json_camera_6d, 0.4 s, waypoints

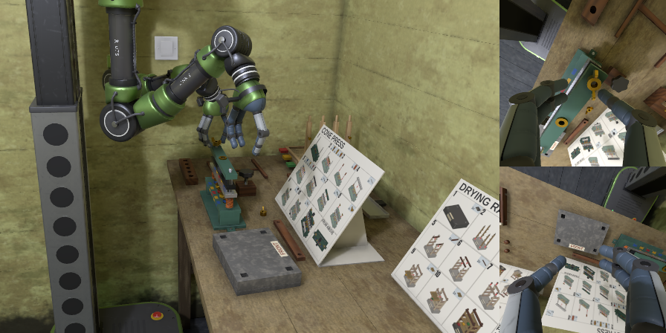R -7 -51 1156, -5 93 36, -64 -30 71, 48, tips 0 -33 146, 12 32 147, -12 32 147. L -112 -84 1590, -4 93 36, 75 -21 63, 44, tips 0 31 145, 12 -30 147, -12 -30 146. Base. Camera 700, 5 -93 -36
{"right": {"position": [-0.007, -0.051, 1.156], "rotation": [-0.770, 0.195, -0.608, -0.636, -0.304, 0.709], "gripper": 0.048, "thumb": [0.000, -0.033, 0.146], "index": [0.012, 0.032, 0.147], "middle": [-0.012, 0.032, 0.147]}, "left": {"position": [-0.112, -0.084, 1.590], "rotation": [-0.663, -0.297, 0.687, 0.747, -0.208, 0.631], "gripper": 0.044, "thumb": [0.000, 0.031, 0.145], "index": [0.012, -0.030, 0.147], "middle": [-0.012, -0.030, 0.146]}, "base": [0.000, 0.000, 0.000]}

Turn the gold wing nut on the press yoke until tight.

{"right": {"position": [-0.006, -0.051, 1.156], "rotation": [-0.770, 0.196, -0.607, -0.636, -0.304, 0.709], "gripper": 0.048, "thumb": [0.000, -0.033, 0.146], "index": [0.012, 0.032, 0.147], "middle": [-0.012, 0.033, 0.146]}, "left": {"position": [-0.147, -0.079, 1.574], "rotation": [-0.664, -0.301, 0.685, 0.746, -0.196, 0.637], "gripper": 0.045, "thumb": [0.000, 0.032, 0.145], "index": [0.012, -0.029, 0.147], "middle": [-0.012, -0.030, 0.146]}, "base": [0.000, -0.001, 0.000]}
